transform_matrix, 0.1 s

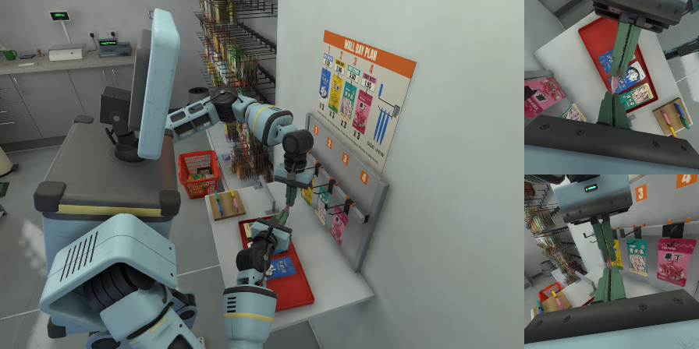R 461 -31 1041, 69 72 -8, 72 -69 1, 2. L 495 6 1056, -11 -13 -99, -73 68 -1, 2. Base. Camera 207 -622 1674, 24 77 -59, 96 -29 0
right matrix: 0.049 0.721 0.691 0.461 0.060 -0.693 0.719 -0.031 0.997 0.006 -0.077 1.041; gripper: 0.002
left matrix: -0.675 -0.730 -0.108 0.495 -0.718 0.684 -0.130 0.006 0.169 -0.011 -0.986 1.056; gripper: 0.002
base: 0.000 0.000 0.000

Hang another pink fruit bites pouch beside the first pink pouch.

right matrix: 0.053 0.713 0.699 0.467 0.070 -0.701 0.710 -0.040 0.996 0.011 -0.087 1.039; gripper: 0.001
left matrix: -0.635 -0.765 -0.112 0.501 -0.751 0.645 -0.142 0.000 0.180 -0.006 -0.984 1.054; gripper: 0.000
